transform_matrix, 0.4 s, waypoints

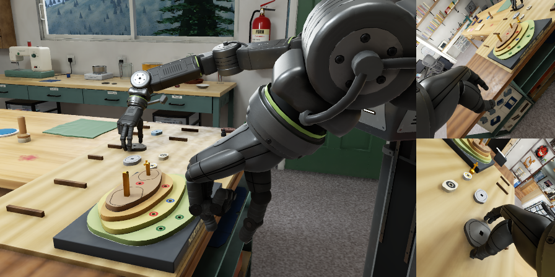R 585 -418 29, 0 -1 -100, 52 86 0, 68, tips 13 -1 105, 20 80 105, 5 80 105, -9 33 55, -18 33 50. L 508 345 182, 0 0 -100, -73 68 0, 14, tips 12 -21 104, 13 -58 106, 6 -37 62, -8 -34 55, -18 -33 50. Base. Camera 599 630 366, -22 -93 -30, -97 23 1
right matrix: -0.857 0.516 0.002 0.585 0.516 0.857 -0.007 -0.418 -0.005 -0.005 -1.000 0.029; gripper: 0.068; thumb: 0.013 -0.001 0.105; index: 0.020 0.080 0.105; middle: 0.005 0.080 0.105; ring: -0.009 0.033 0.055; little: -0.018 0.033 0.050
left matrix: -0.682 -0.732 -0.002 0.508 -0.732 0.682 -0.001 0.345 0.003 0.001 -1.000 0.182; gripper: 0.014; thumb: 0.012 -0.021 0.104; index: 0.013 -0.058 0.106; middle: 0.006 -0.037 0.062; ring: -0.008 -0.034 0.055; little: -0.018 -0.033 0.050
base: 0.000 0.000 0.000

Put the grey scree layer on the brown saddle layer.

right matrix: -0.856 0.518 0.001 0.585 0.518 0.856 -0.007 -0.418 -0.004 -0.005 -1.000 0.023; gripper: 0.062; thumb: 0.013 0.003 0.105; index: 0.020 0.074 0.105; middle: 0.005 0.076 0.105; ring: -0.009 0.034 0.055; little: -0.017 0.033 0.049
left matrix: -0.681 -0.732 -0.002 0.508 -0.732 0.681 -0.001 0.345 0.002 0.001 -1.000 0.183; middle: 0.005 -0.036 0.061
